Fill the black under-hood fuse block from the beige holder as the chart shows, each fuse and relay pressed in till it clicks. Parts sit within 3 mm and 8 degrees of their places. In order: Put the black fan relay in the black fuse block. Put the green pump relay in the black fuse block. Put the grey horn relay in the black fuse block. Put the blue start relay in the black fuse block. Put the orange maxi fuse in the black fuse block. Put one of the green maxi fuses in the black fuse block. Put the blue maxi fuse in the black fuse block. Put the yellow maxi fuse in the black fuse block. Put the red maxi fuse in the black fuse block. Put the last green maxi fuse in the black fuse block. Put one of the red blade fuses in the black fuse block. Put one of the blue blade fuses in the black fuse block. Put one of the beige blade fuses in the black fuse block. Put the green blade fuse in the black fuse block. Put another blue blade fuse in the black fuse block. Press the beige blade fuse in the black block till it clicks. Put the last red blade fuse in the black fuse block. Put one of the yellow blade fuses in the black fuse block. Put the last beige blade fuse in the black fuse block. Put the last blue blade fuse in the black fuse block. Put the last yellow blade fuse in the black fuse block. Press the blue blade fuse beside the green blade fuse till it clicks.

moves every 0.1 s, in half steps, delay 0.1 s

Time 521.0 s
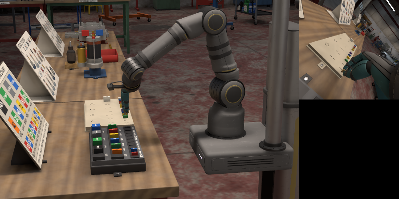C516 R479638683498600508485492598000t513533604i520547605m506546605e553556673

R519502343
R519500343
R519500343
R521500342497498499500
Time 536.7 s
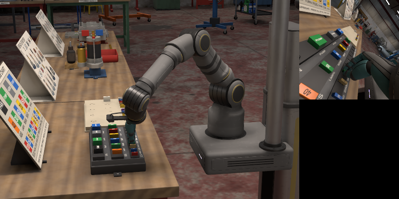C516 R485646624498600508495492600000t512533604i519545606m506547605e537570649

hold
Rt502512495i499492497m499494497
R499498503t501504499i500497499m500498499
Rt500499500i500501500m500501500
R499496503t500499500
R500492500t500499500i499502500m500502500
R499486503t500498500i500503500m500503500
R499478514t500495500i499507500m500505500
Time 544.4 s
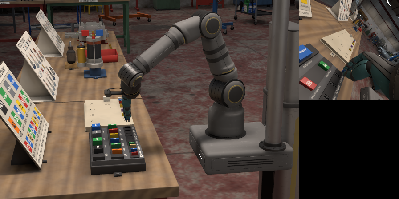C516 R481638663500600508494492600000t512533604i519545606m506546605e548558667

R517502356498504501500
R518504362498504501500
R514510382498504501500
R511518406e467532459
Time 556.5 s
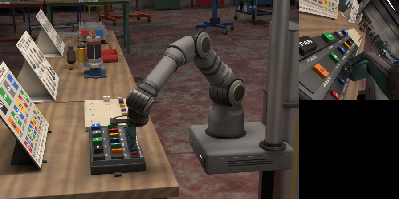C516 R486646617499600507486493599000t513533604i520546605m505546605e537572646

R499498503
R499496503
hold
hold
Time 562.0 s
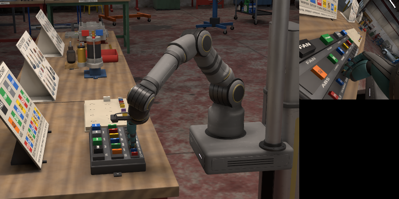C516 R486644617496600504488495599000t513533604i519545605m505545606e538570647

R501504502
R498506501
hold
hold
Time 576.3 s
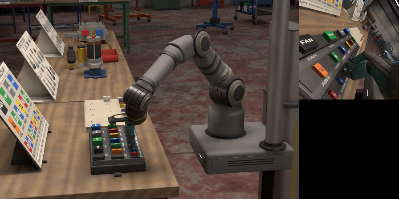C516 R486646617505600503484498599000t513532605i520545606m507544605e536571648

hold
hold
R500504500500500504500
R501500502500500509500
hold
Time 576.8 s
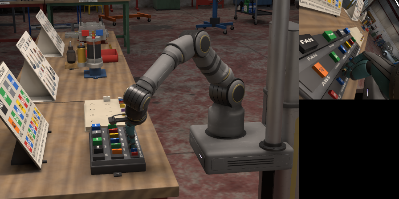C516 R486646617505600503484498599000t513532605i520545606m507544605e536571648

R500500500
R500502500t501519492i499492497m497490495
R500504500
R500508500
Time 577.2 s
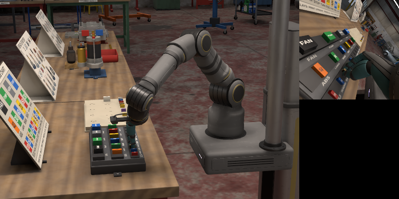C516 R486646617501600503484497599000t513532605i520545606m507544605e537570648

R500510500
hold
R500510500
hold
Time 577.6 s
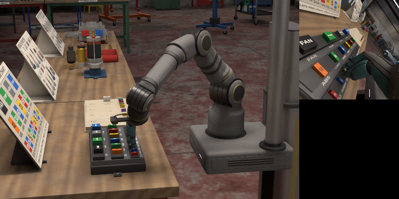C516 R486646617501600503484497599000t513532605i521545606m506545605e537570648

hold
hold
R500504500i498493497m499491496
R500500500
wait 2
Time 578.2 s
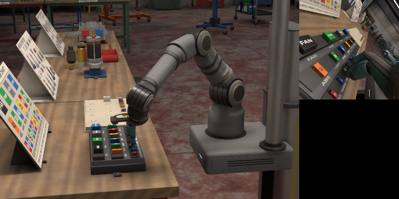C516 R487646617501600503484497599000t513533605i521545606m507545605e537570648

Rm497490495
hold
hold
Rt501510497i499496499m501494498
Rt501500500i501500500m503500500
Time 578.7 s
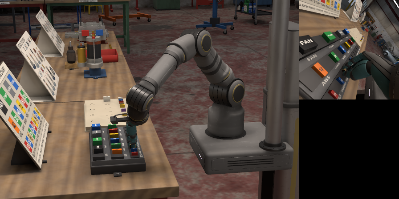C516 R487646617501600503484497599000t513533605i521545606m503545605e537570648

Rt500499500i500501500m502501500
Rt500499500i500502500m501502500
R498500501t500498500i500502500m500502500
Rt500497500i500503500m501503500
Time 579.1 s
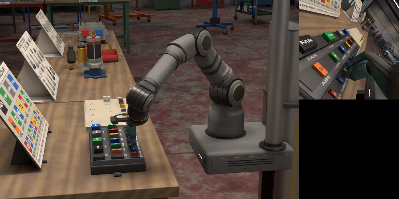C516 R487646617501600503484497599003t513531605i521547606m505547606e538570648

Rt500493499i499506499m500506499
Rt500493499i499505499
hold
Rt500499500i499501500
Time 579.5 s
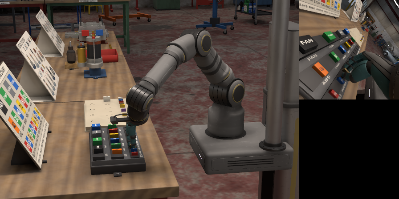C516 R486646617501600503484497599013t513526604i521552605m506551605e537570648

Rt500501500
hold
R499498503t500502500
R499494503m500501501
R499488503501500502500
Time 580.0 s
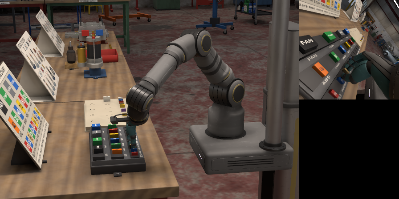C516 R486646617501600503484497599015t513526604i520553605m505553605e537570648

R500482500506504503500
R499480498507506505500m500499499
R499484498
R498488501
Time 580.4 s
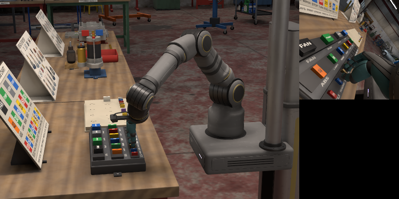C516 R486643617500600506486494599014t513526604i520553605m505553605e538570647

hold
hold
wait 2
Rt500503500i500495500m500496500
hold
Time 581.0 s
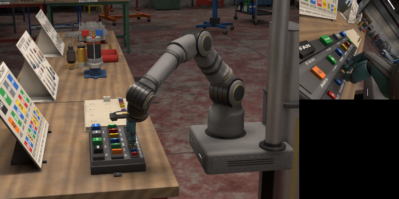C516 R486642617499600506487493599014t513526604i520553605m505553605e538571647

Rt500503501i500495500
Rt499503500i500495500m500496500
Rt499504500i500495500m500496500
Rt500505500i500495500m500496501
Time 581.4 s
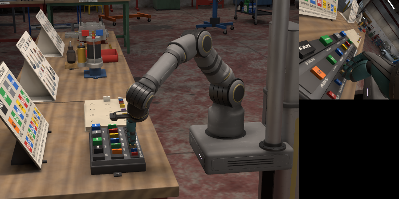C516 R486642617499600506487493599006t513529605i520547605m505548605e538571647

Ri500496499m500496500
Rt500504500i500497500m500496500
Rt500502499m500499499
Rt500506498i499496499m500497499
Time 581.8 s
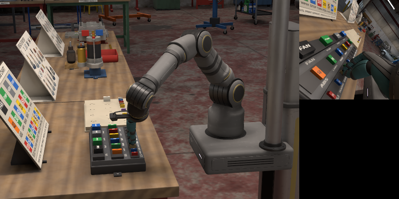C516 R486642617499600506487493599000t513534605i520543605m505543605e538571647

Rt501511496i498494498m499495498
Rt501507498i499496499m499496499
Rt501503499i500498499m500499499
Rm500499499
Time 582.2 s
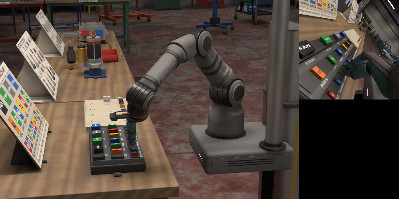C516 R486642617499600506487493599000t513536604i520541605m505542605e538571647

hold
R501500502
R501502502t501505499
R503504501
R500504500
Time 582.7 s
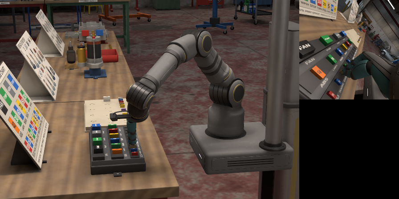C516 R486642617499600506487493599000t512534605i520540605m505542605e538571647

R500504500
R500502500t500504499i500501500
R500504500
R500508500
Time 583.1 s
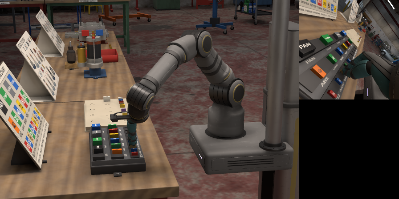C516 R487643617499600507487493599000t512534605i520540605m505542604e538571647

R500512500t501504498m500499500
R500516500
R501518502502500499500t501508497i500499499m500497499
Rt502512496i499497499m500496499
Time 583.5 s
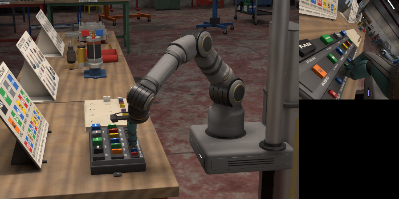C516 R487643616499600507487493599000t512534604i519539604m505541604e538571646

R501516502
R500516500t502512496m500497499
hold
Ri499497499
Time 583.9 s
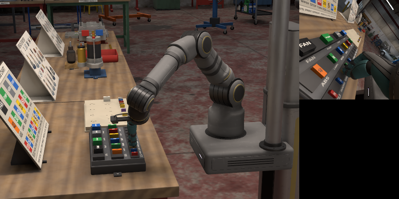C516 R487644617499600507487492599000t512536604i520539605m505540604e538571646

hold
Rt501510497
hold
Rt501509497i499498499m499498499
Rt501507497
R498508501
R498500501t501510496m500497499
R498494501t502512496i499497499
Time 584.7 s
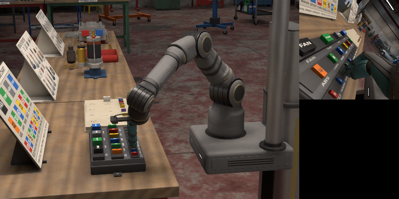C516 R487644617499600507487492599000t512535604i520539604m504540604e537572646

R499486503
R499482503
R499482503t501509497i499497499
R499486503t501507498i499497499m500497499
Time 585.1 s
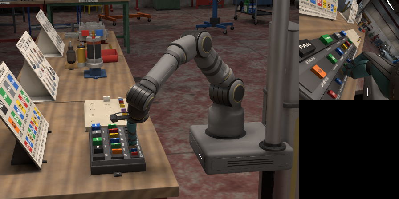C516 R487642617499600507487493599000t512537604i520540605m505541605e538571646

hold
Rt501507498i499498499
Rt501505498i499499499m500498499
Rt500503499i499500500m500499500
Rt500502499m500500499
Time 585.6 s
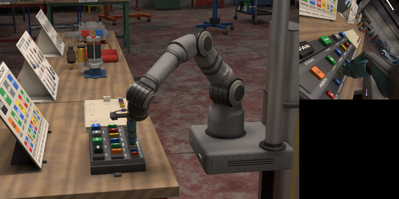C516 R487641617499600507487493599000t513536605i520540605m505541605e538571647

hold
Rt501503499m500499500
Rt501505499m500498500
hold
Rt500504499m500499499
Rt500502499i501500500m499500500
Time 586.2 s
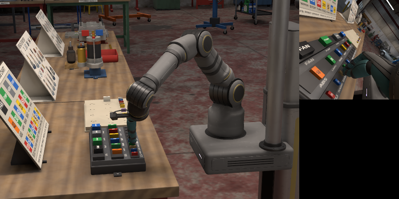C516 R487641617499600507487493599000t513535605i520542605m506542605e538571647

hold
Ri500499500
Rt500503499m500499499
Rt500504499i499499499m501498499
Ri499498499
Rt501505499m500498499
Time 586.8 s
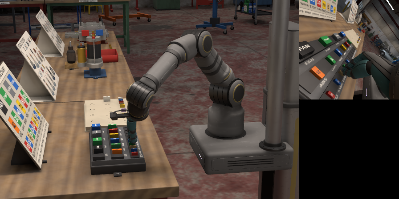C516 R487641617499600507487493599000t513535605i520542605m505542605e538571647

R499496503t500503499i500499500m500499499
R499490507t500498500i500503501m500504500
R497482524t500492500i500508500m500509500e502486521
R495478546t500490500i499506499m500510500
R490480575t500492500i500510500
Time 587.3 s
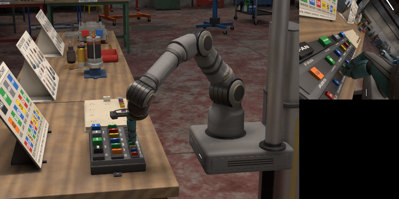C516 R487640617499600507487493599000t513534605i520544606m506545605e538570647

R486486602i500506500
R485490626
R482494641
R482496650
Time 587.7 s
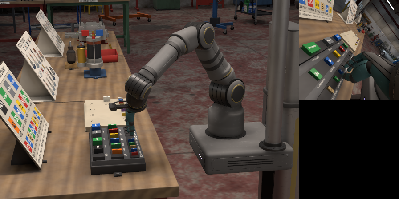C516 R485638630499600507487493599014t513526605i520553606m506553605e541564655

R482498654
R482500654
R482500654
R482500654
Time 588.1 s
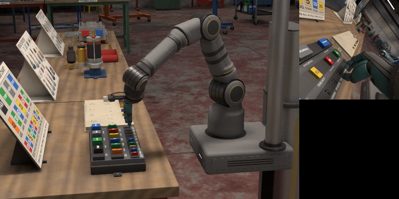C516 R482637653499600507487493599014t513526605i520553606m506553605e547559665

R482498654
R481498652
R481498652
R481500652
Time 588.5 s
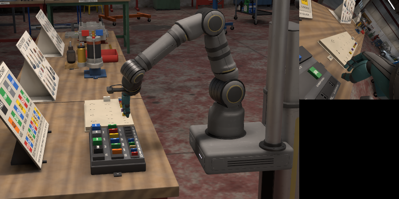C516 R479637676499600507487493599014t513526605i520553606m506553605e551556671

R482500654
R482500654
R482500654
R482500654
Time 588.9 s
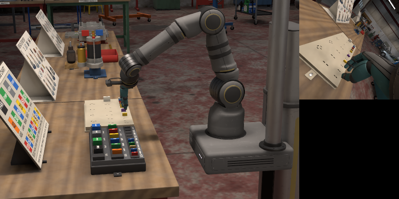C516 R477637699500600507487493599014t513526605i520553606m506553605e552556676

R482498654
R480498655
R479498653
R479500653
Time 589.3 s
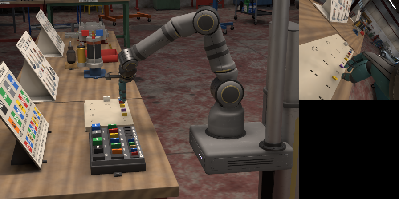C516 R474637722500600507487493599014t513526605i520553606m506553605e549557679

R481502652
R481512648
R482530638
R485548612
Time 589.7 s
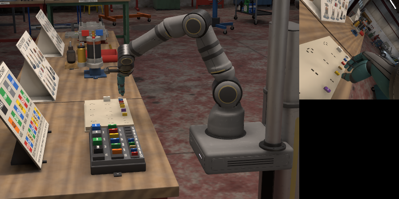C516 R471638745500600507487493599014t513526605i520553606m506553605e541560684

R490564575
R493564542
R496556518
R497540506
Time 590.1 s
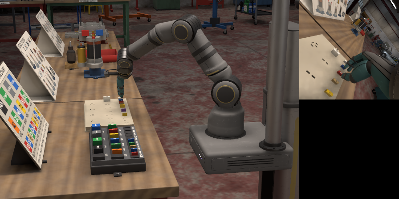C516 R470646760500600507487493599014t513526605i520553606m506553605e533566690

R498526501
hold
hold
R500504500
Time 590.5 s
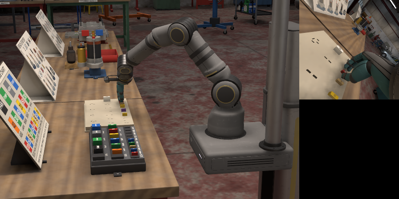C516 R469651761499600507487493599014t513526605i520553606m506553605e530568690

R500502500
hold
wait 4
R501500497
hold
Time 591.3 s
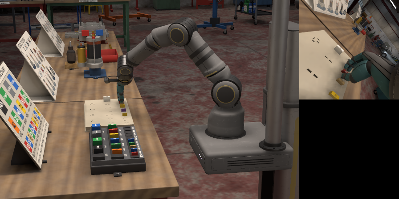C516 R469651761499600507487493599014t513526605i520553606m506553605e530568690

hold
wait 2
Rt500506500i500494500m500495500
hold
Rt500506500i500494500m500495500
